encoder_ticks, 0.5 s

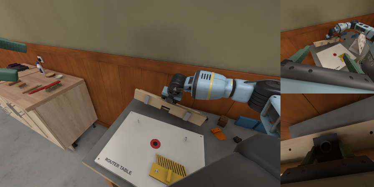R joints 101 59 -100 97 -112 69 90, 546 -390 148, 38 -14 -92, -69 -71 -17, 70. L joints 86 45 -26 112 -71 78 -17, 401 140 527, 25 -88 -40, -96 -17 -21, 110. Torso joints 509. Base. Camera 107 -31 592, 77 -28 -57, -34 -94 0
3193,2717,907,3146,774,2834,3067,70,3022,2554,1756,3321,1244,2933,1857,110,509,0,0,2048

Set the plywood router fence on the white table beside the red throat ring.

3197,2724,892,3410,726,2956,3288,58,3016,2556,1755,3321,1244,2932,1854,110,510,0,0,2048
